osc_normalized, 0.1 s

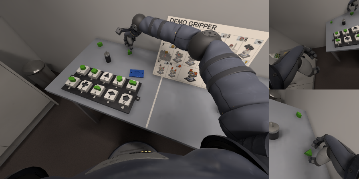R 750 -73 54, 0 0 -100, 96 28 0, 39, tips 15 20 124, 24 74 125, 7 74 125, -10 40 66, -21 39 59. L 339 460 307, 0 0 -100, -100 0 0, 37, tips 15 -21 124, 24 -73 126, 6 -73 126, -10 -41 66, -21 -39 60. Base. Camera 119 -11 503, 54 -8 -84, -15 -99 0

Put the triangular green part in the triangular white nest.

[0.000, 0.001, -0.045, 0.000, 0.000, 0.000, 0.33, 0.000, 0.000, 0.000, 0.000, 0.000, 0.000, 0.000, 0.000, 0.000, 0.000, 0.000, 0.000, 0.000, 0.000, 0.000, 0.000, 0.000, 0.000, 0.000, 0.000, 0.000, 0.22, 0.000, 0.000, 0.000, 0.000, 0.000, 0.000, 0.000, 0.000, 0.000, 0.000, 0.000, 0.000, 0.000, 0.000, 0.000, 0.000, 0.000, 0.000]
